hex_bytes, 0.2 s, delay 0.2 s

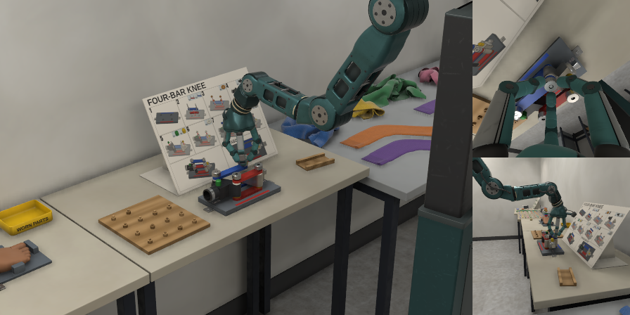R 13 952 2023, 11 99 -6, 85 -12 -51, 24, tips 0 -20 152, 17 10 152, -18 10 152. Base. Camera 1052, 0 42 91, 100 1 0

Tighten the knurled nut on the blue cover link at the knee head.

7FC7FE80588383D4C5C9B8007ED81081D81680F7F880480F800800800
